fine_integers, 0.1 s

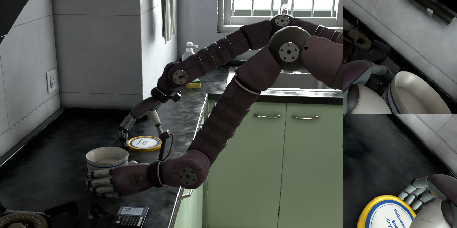R 807 -250 13, 2 4 -100, 92 39 3, 113, tips 15 -22 138, 21 106 140, 4 106 140, -12 102 136, -27 104 121. L 832 90 63, 66 -68 -31, -72 -70 0, 100, tips 15 19 139, 21 -97 141, 4 -96 141, -13 -94 137, -28 -93 121. Camera 494 1206 611, 14 -94 -32, -99 -15 -1
80688,-24984,1287,-17238,-26147,-646,11334,1521,-2226,13806,2121,10573,14043,404,10643,14015,-1224,10173,13581,-2744,10384,12092,83208,9007,6327,20490,-8728,14932,10006,1485,1887,13928,2085,-9661,14097,449,-9578,14084,-1298,-9419,13672,-2777,-9283,12103

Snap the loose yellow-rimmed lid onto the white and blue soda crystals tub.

80746,-24958,1459,-17235,-26148,-656,9734,1518,-1178,14187,2117,9655,14142,403,9932,14118,-1224,9674,13581,-2744,9894,12087,83181,8979,6295,20478,-8727,14931,8483,1485,287,14329,2047,-8030,14068,349,-8778,14084,-1198,-9020,13672,-2782,-9279,12103
